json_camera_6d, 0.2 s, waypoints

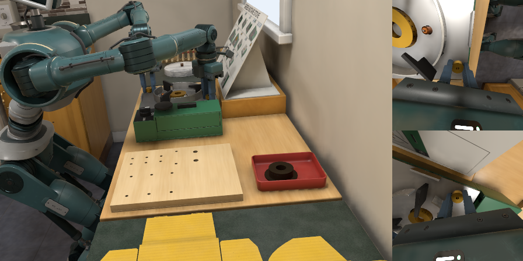R 44 -116 1270, 8 91 41, 60 29 -75, 24. L -175 -155 1399, 9 90 42, -98 0 20, 24. Base. Camera 506, -8 -91 -41
{"right": {"position": [0.044, -0.116, 1.270], "rotation": [0.800, -0.303, 0.518, 0.595, 0.293, -0.748], "gripper": 0.024}, "left": {"position": [-0.175, -0.155, 1.399], "rotation": [-0.178, 0.429, -0.885, -0.980, 0.001, 0.197], "gripper": 0.024}, "base": [0.000, 0.000, 0.000]}

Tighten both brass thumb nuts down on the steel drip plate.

{"right": {"position": [0.045, -0.116, 1.271], "rotation": [0.990, -0.118, 0.074, 0.116, 0.404, -0.907], "gripper": 0.000}, "left": {"position": [-0.175, -0.155, 1.400], "rotation": [-0.637, 0.367, -0.678, -0.767, -0.218, 0.603], "gripper": 0.000}, "base": [0.000, 0.000, 0.000]}
